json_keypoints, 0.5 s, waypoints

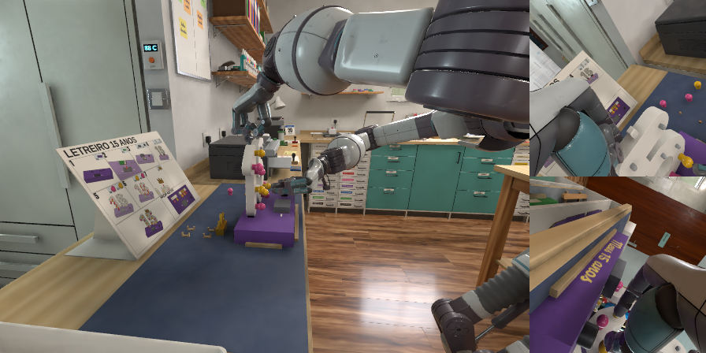R 740 -64 99, 97 16 -18, -17 99 -1, 12, tips 22 36 153, 23 82 155, 9 54 93. L 819 -24 250, 1 0 -100, -91 42 -1, 0, tips 30 -55 100, 25 -63 154, 8 -55 93. Base. Camera 683 716 354, 12 -96 -27, -99 -13 0
{"right": {"points": [624.0, -83.5, 120.4, 743.1, -79.7, 98.8, 737.7, -48.0, 98.6], "thumb": [22.3, 35.7, 153.1], "index": [23.0, 82.1, 155.0], "middle": [8.6, 54.4, 92.9]}, "left": {"points": [817.6, -23.8, 369.6, 809.9, -19.7, 249.5, 828.0, -28.1, 249.7], "thumb": [29.7, -54.8, 99.9], "index": [25.3, -62.7, 154.5], "middle": [8.1, -54.7, 93.2]}, "base": [0.0, 0.0, 0.000]}

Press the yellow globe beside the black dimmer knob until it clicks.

{"right": {"points": [612.1, -84.4, 117.8, 731.3, -79.9, 96.4, 725.3, -46.8, 96.2], "thumb": [21.1, 33.6, 153.8], "index": [22.5, 82.1, 154.9], "middle": [8.6, 54.6, 93.1]}, "left": {"points": [818.3, -24.0, 368.7, 810.3, -19.9, 248.6, 828.4, -28.3, 248.8], "thumb": [29.7, -54.9, 100.0], "index": [26.2, -58.7, 153.2], "middle": [8.1, -54.7, 93.1]}, "base": [0.4, 0.1, 0.000]}
